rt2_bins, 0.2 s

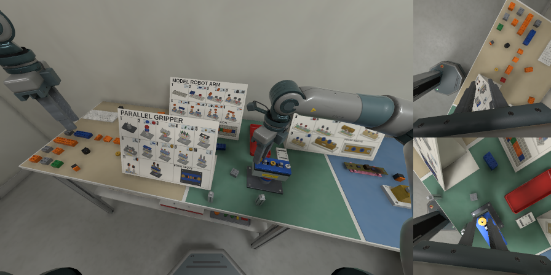R 469 -204 155, 0 -1 -100, 62 -78 1, 31. L 501 439 307, 0 0 -100, 91 42 0, 37. Base. Head 0 46. Camera 136 1 613, 69 0 -72, 0 -100 0

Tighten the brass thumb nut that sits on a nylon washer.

0 128 128 128 128 130 214 194 128 128 128 128 128 128 181 128 128 128 128 128
